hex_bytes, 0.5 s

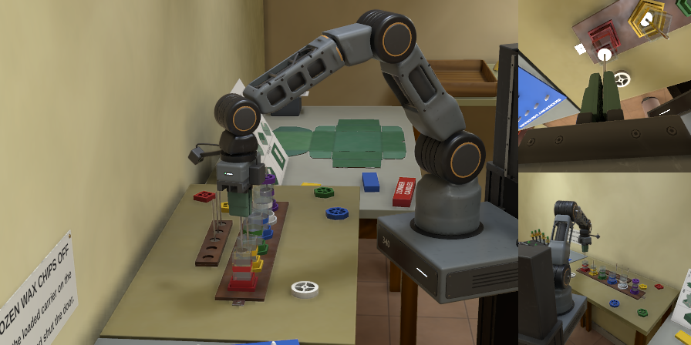R -53 587 1564, 0 100 0, 37 0 93, 3. Base. Camera 758, -1 31 95, 100 3 0

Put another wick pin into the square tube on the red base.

7FC7FDAE3800800800FF8800800800
